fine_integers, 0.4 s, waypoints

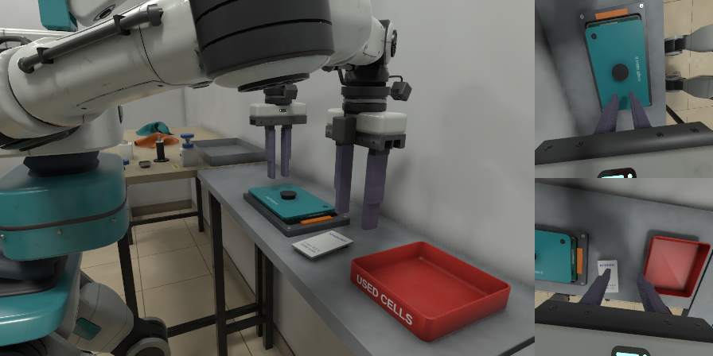R 485 -291 898, 0 0 -100, 1 -100 0, 59. L 483 7 895, 0 0 -100, -100 -2 0, 25. Base. Camera 160 -687 1100, 37 89 -28, 92 -39 0
48456,-29114,89796,-31387,-230,41,5889,48277,700,89484,22442,-21973,45,2474,0,0,0

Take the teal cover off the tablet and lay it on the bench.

48467,-29113,89777,-31383,-231,43,5889,48362,-4186,88697,22445,-21981,28,5774,9,-3,0
